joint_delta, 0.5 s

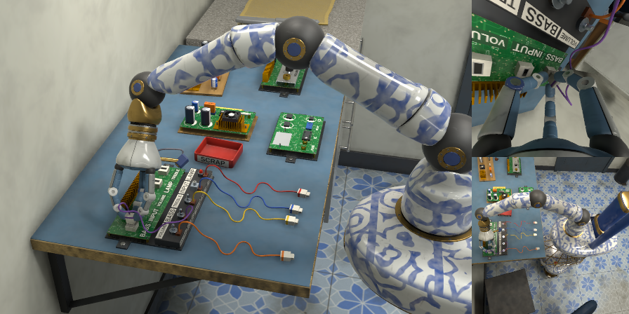R joints 7 57 10 63 28 65 -105, 655 116 45, -1 55 -83, 0 83 55, 13, tips 0 -12 147, 12 8 147, -14 8 147. Torso joints 533. Base. Camera 233 990 830, 19 -80 -56, -97 -23 1

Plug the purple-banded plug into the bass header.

R495509499500496494501512i464491476m540492473 B500500500
